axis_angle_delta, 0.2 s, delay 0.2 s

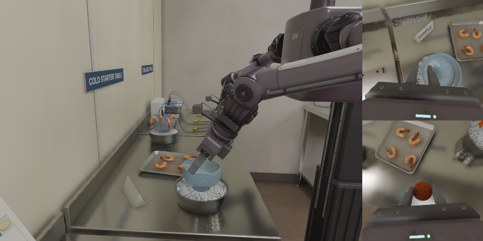R 373 -208 95, 39 25 -88, 37 -92 -10, 47. L 447 250 144, 50 -18 -84, -34 -94 1, 24. Base. Camera 453 862 435, 6 -97 -25, -100 -6 2

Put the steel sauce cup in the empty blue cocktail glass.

right position: 3.5 8.1 5.0; rotation: 0.79 0.05 0.61 9.3; gripper: 4.2
left position: 3.8 0.0 2.6; rotation: -0.78 0.57 -0.26 4.7
base: 0.0 0.0 0.0
